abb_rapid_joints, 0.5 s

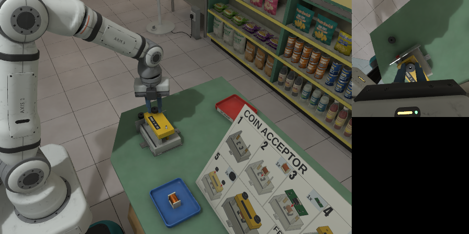R joints -11 14 118 0 48 -50, 487 86 106, 0 0 -100, 88 -48 0, 24. Torso joints 422. Base. Camera 195 -640 807, 33 64 -69, 87 -49 -4
MoveAbsJ [-11.3,14.5,117.9,0.1,47.5,-50.0], vmax, fine, tool0;
g_MoveTo 24.1;
Set_torso [422.3];
Set_base [0.0,0.0,0.0];

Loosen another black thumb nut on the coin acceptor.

MoveAbsJ [-11.6,14.4,117.9,-0.5,47.6,-112.9], vmax, fine, tool0;
g_MoveTo 18.3;
Set_base [0.1,0.0,0.0];
